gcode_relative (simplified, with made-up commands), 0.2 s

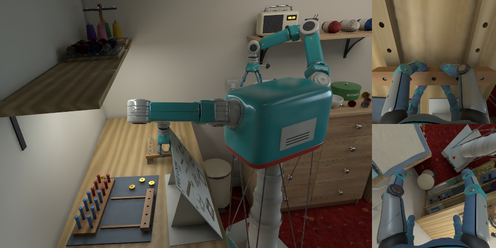R 430 -198 310, 0 0 -100, 0 100 0, 126, tips 0 -73 123, 72 0 123, 0 72 123, -72 0 123. L 348 412 49, 0 -1 -100, 44 -90 1, 41, tips 0 26 123, 27 0 122, 0 -29 122, -29 0 123. Base. Camera -775 791 792, 82 -37 -44, -43 -90 -5

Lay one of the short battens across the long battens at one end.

T2 G91 G1 X-0.5 Y-0.5 Z-4.8 A0.0 B0.0 C0.0 S26.6
